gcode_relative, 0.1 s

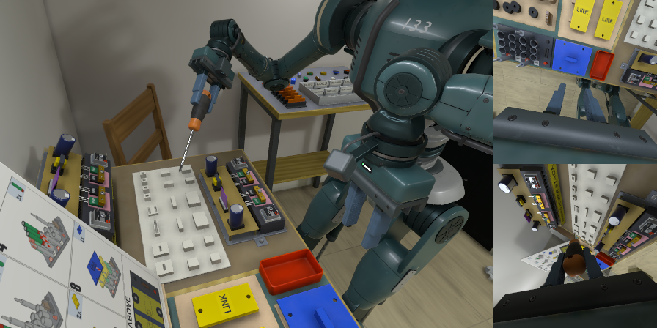R 439 -182 212, 46 65 -60, -70 -16 -70, 32. L 329 275 216, 0 0 -100, 0 -100 0, 34. Base. Camera 609 520 534, -32 -76 -56, -94 35 6

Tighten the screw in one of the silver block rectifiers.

T1 G91 G1 X-1.7 Y1.3 Z3.4 A-2.6 B-0.2 C2.7 S19.8
